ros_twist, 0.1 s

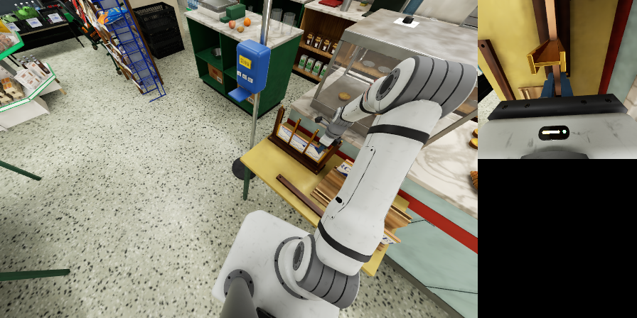R 611 18 140, 1 -1 -100, 94 -34 1, 12. Base. Camera -14 182 812, 48 24 -84, 45 -89 0

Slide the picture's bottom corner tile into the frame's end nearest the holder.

twist: {linear: {x: -0.002, y: -0.005, z: -0.053}, angular: {x: 0.00, y: 0.00, z: 0.00}}
gripper: {position: 0.000}
cmd_vel: {linear: {x: 0.000, y: 0.000}, angular: {z: 0.00}}
